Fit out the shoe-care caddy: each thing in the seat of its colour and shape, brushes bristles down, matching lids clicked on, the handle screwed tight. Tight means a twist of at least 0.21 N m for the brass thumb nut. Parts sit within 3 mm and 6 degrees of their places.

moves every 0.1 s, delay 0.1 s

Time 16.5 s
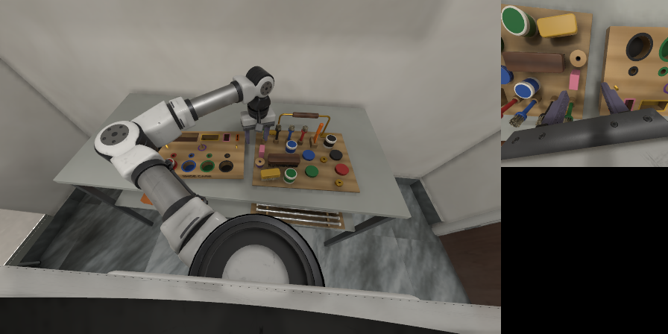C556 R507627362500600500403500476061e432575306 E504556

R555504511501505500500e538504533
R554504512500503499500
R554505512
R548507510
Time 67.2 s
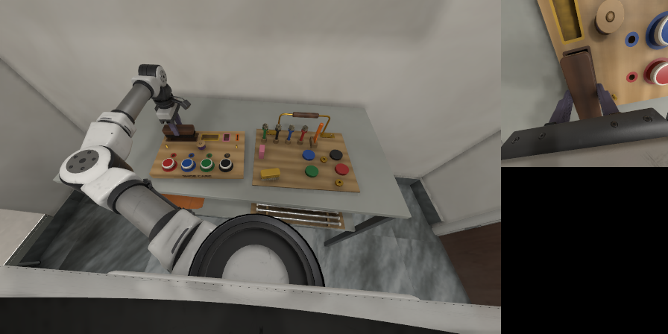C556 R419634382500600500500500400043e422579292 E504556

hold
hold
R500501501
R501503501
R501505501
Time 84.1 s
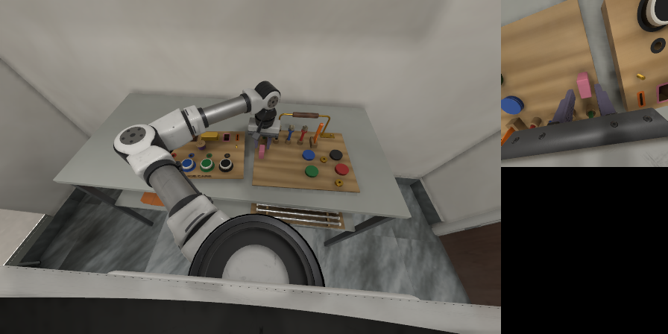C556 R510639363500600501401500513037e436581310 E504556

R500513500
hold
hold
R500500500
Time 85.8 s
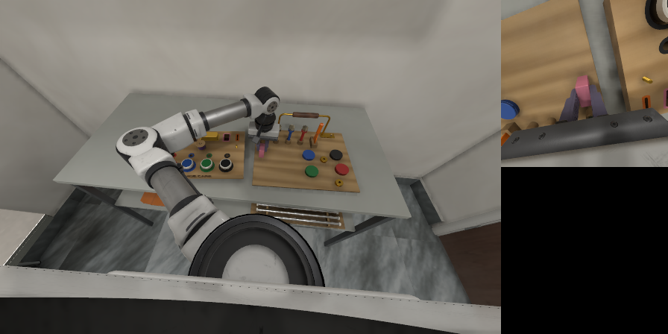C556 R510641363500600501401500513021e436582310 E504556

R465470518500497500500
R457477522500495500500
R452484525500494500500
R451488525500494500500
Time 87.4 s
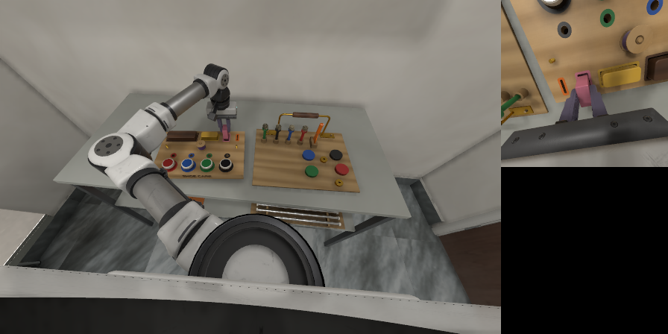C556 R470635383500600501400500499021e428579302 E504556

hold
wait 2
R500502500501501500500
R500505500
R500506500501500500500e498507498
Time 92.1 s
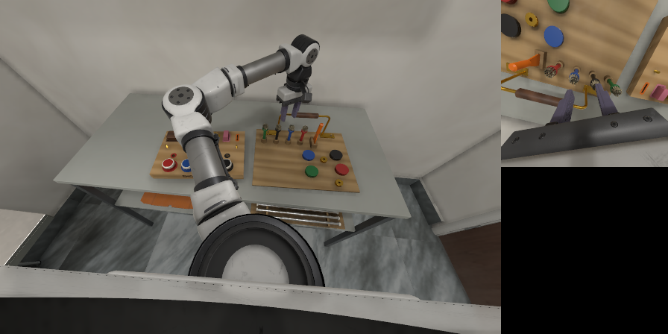C556 R538615381500600501411500454041e464568329 E504556

R541510499501498500500
R525513500
R511514500
R502510500
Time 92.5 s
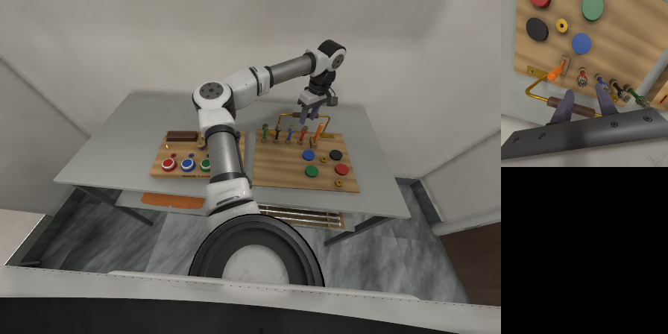C556 R555619381500600501414500450041e478569334 E504556

hold
hold
hold
hold
R500509500
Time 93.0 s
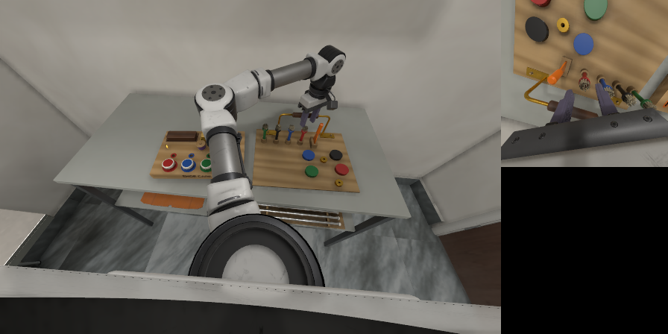C556 R556621381500600501414501450041e478570334 E504556

R500518500499500500500
R499525500
R500526500
R500522500
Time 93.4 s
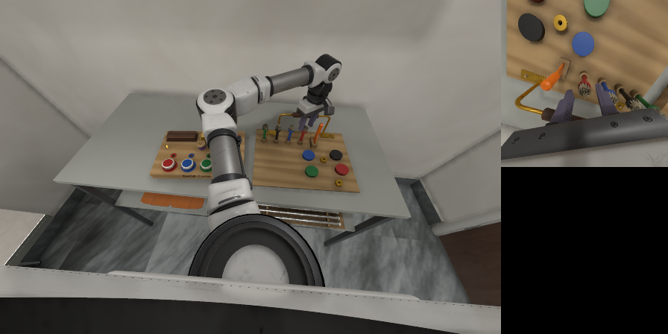C556 R556629381500600500414500450041e478573334 E504556

R500516500
R500508500
hold
R500500500
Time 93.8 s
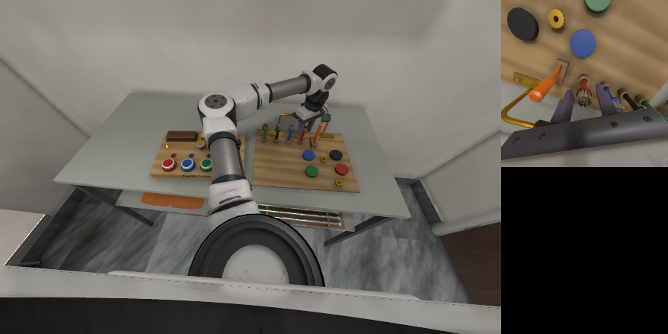C556 R556634381500600500414500450041e477576334 E504556

hold
R500500500500500500480
hold
hold
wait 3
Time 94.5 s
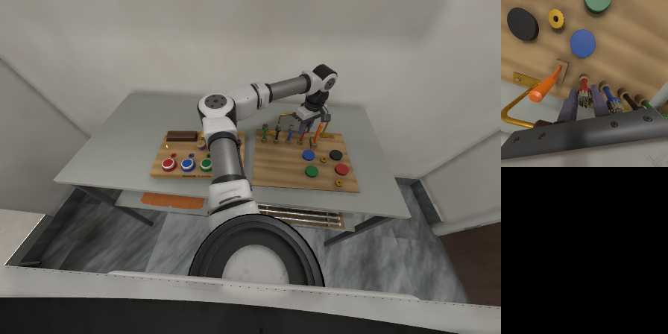C556 R556634381500600500414500450025e477576334 E504556

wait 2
R500491500
R500481500
R499468500
R498459500
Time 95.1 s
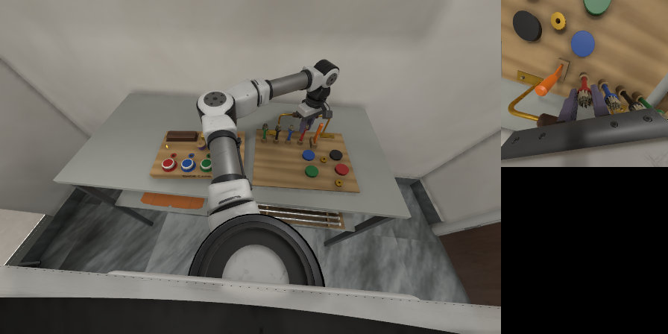C556 R555630381500600500414500450025e477575334 E504556

R494451500
R490448499
R482454497
R474465495
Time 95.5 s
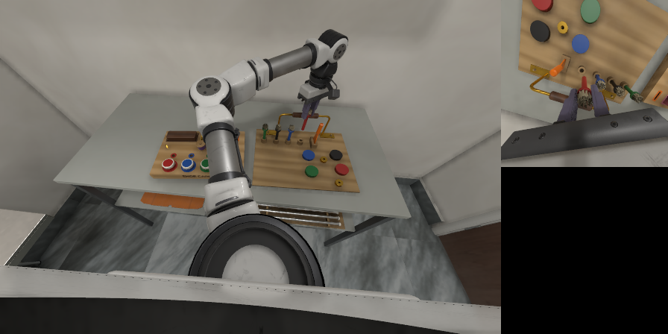C556 R553610380501600500413501450025e477565333 E504556

R464479494
R457490493
R449499492e458505483
R445503490
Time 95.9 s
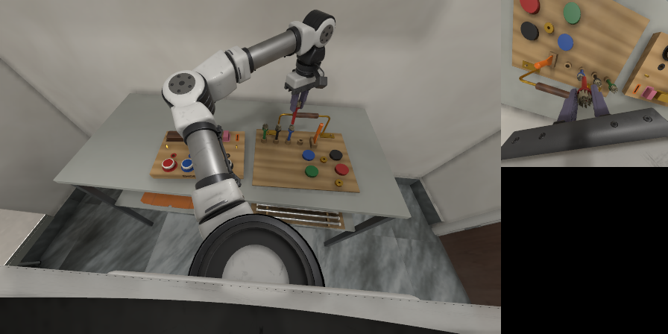C556 R537602378501600501413501450025e466560328 E504556

R442504490
R442504490e456496470
R442504490e458491466
R442504490e462493466
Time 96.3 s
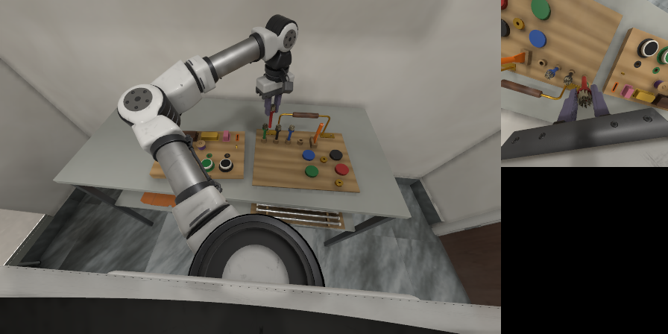C556 R514604373501600501413501450025e447562318 E504556

R442504490
R443504490
R443503490
R443503491
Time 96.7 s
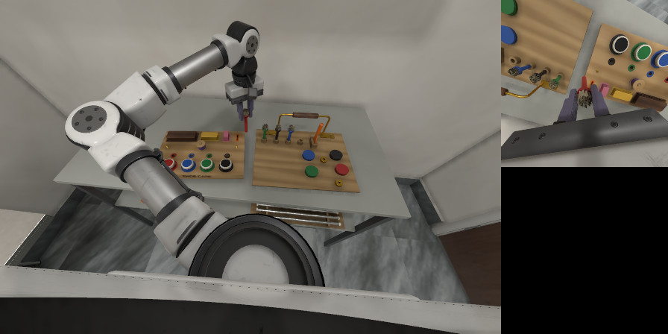C556 R490605369500600501413501450025e432562304 E504556

R442504491
R442504491
R442503490
R443503490
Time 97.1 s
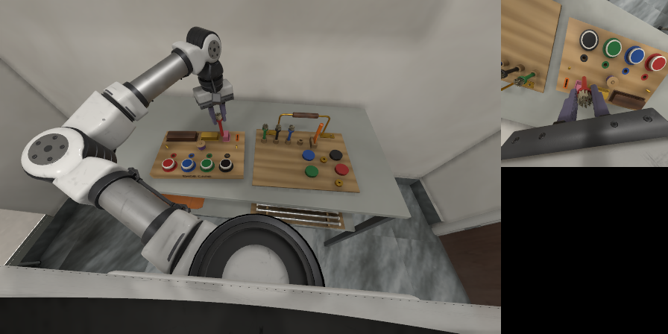C556 R467607365500600501413501450025e422564290 E504556

R442504490
R442505491
R443507491
R444509491
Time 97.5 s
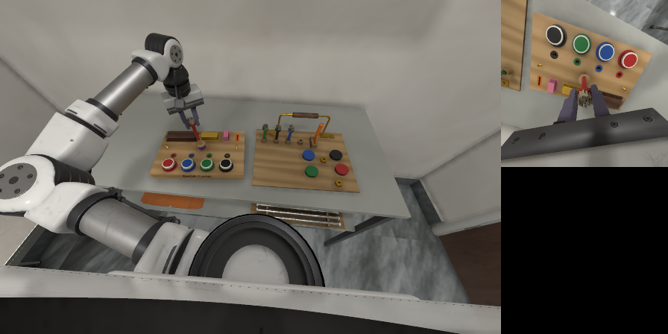C556 R443608361500600500414500450025e416567277 E504556

R445513491
R449518491
R459524493
R471527495
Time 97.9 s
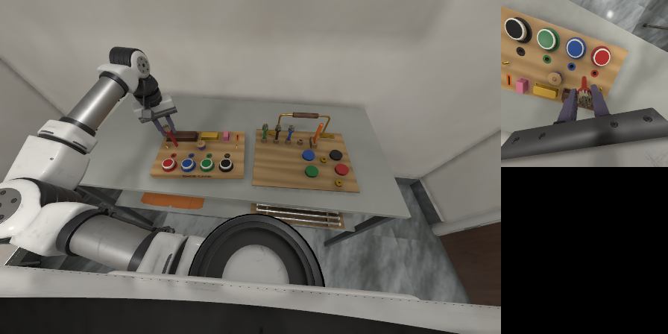C556 R421615357500600500414500450025e413570269 E504556

R484525498
R494520499
R499512500
hold
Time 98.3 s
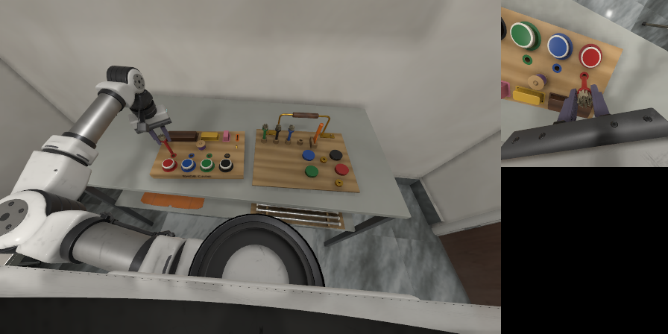C556 R416624356500600500414500450025e412575266 E504556

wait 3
R500501500
R500504500
R501506501
R501506501
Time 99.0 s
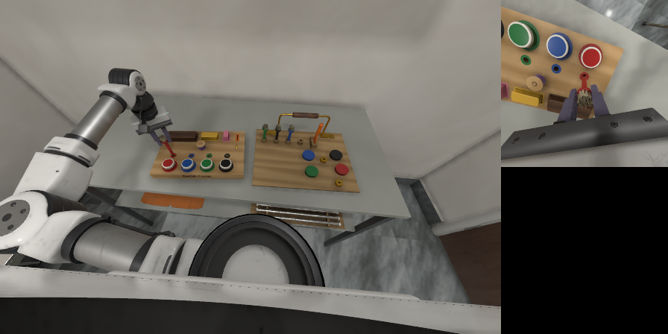C556 R415625356500600500414500450025e412576266 E504556

R500506500
R500507499
R500507500
R500506500
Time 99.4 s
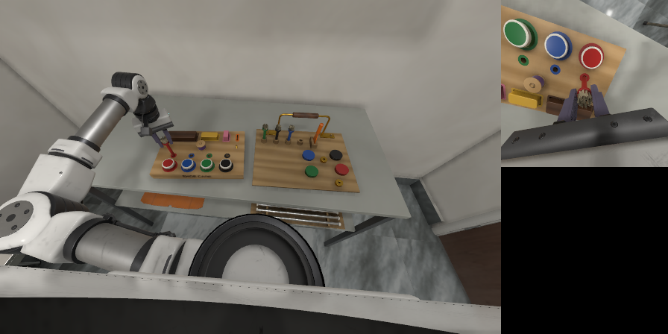C556 R416628356500600500414500450025e412577266 E504556

R500506500
R500506500
R500506500
R500506500
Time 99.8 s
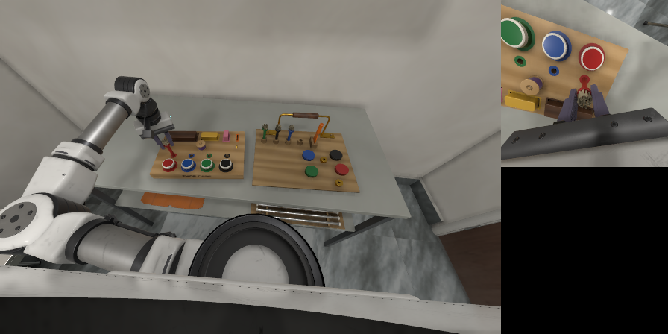C556 R416630356500600500414500450025e412579266 E504556

R500506500
R500506500
R501505500
hold
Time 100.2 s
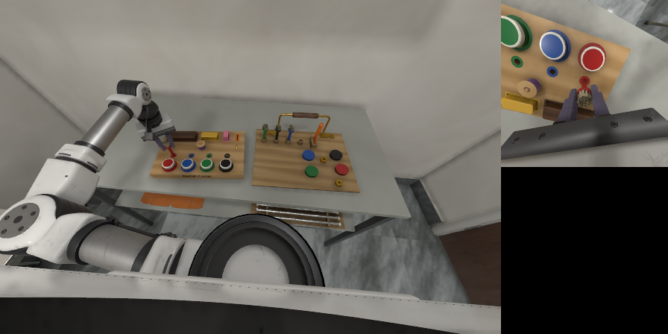C556 R416633356500600500414500450025e411580266 E504556

hold
R500500500
hold
R500500500499500500510
hold
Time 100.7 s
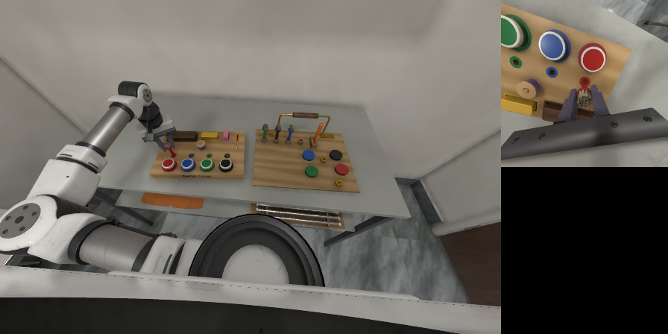C556 R416633356500600500414500450025e411580266 E504556

hold
hold
hold
hold
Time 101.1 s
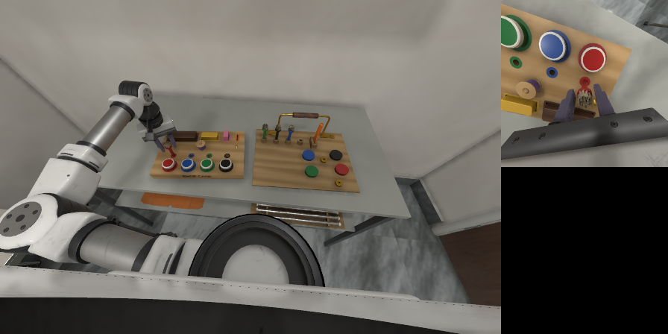C556 R416633356499600499414499450035e412580266 E504556

hold
R500491500
R500480500
R501467500
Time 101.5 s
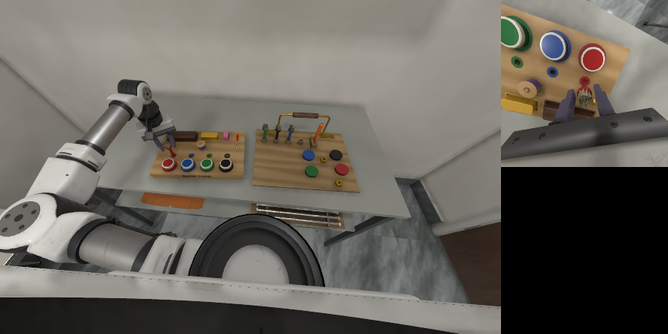C556 R416631356499600499414499450035e412579266 E504556

R504460501501500500506
R511462503
R520468504500500500500
R533475506
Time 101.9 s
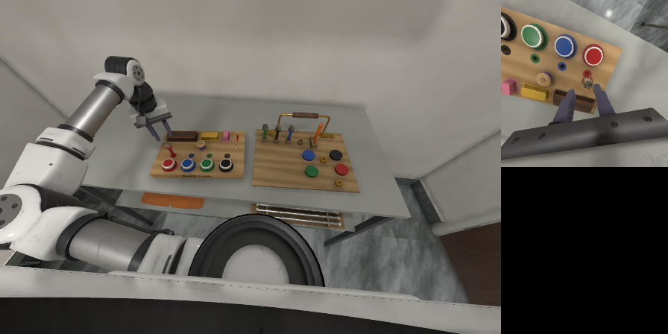C556 R419616357499600500414500450041e412572267 E504556

R543481509
R551488510
R554493510
R556498510e509500525
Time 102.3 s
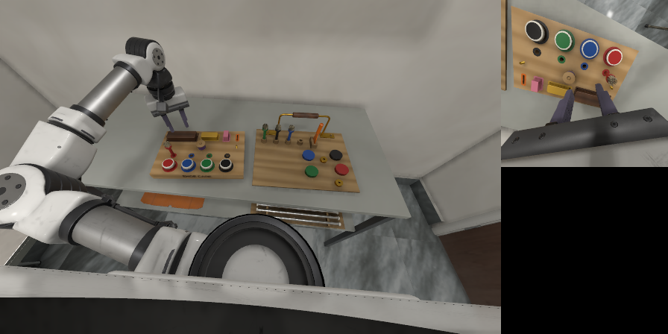C556 R437609360499600500414499450041e414567273 E504556

R556500511
R556502511
R555502511
R555503511
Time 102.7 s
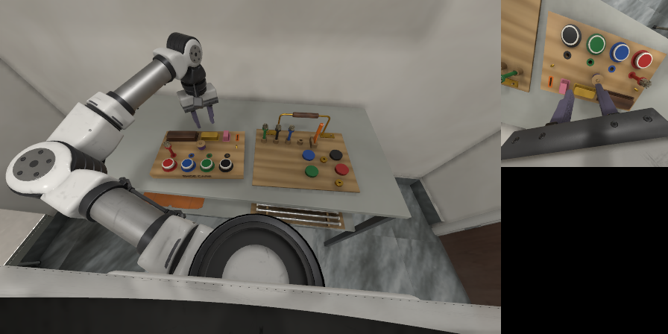C556 R459609365499600500414499450041e419566284 E504556

R556503511
R556503510
R556503510
R555503511
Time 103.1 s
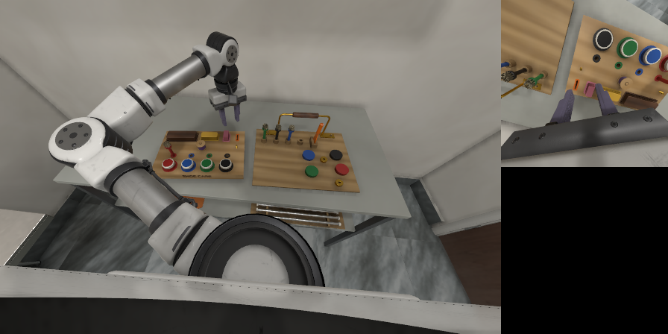C556 R482610370499600500414499450041e426565297 E504556

R555503511
R555503511501500499500
R556503511
R556503511
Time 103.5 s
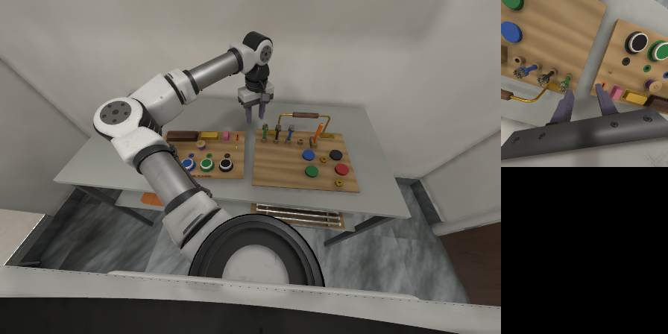C556 R505612374500600500414500450041e438564310 E504556

R556504511
R555506511
R553508511
R548512510
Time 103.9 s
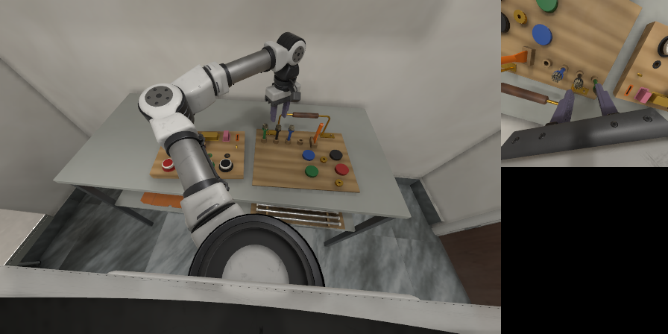C556 R528614379500600500414500450041e454564323 E504556

R540515508
R524516505
R510515502
R502510501
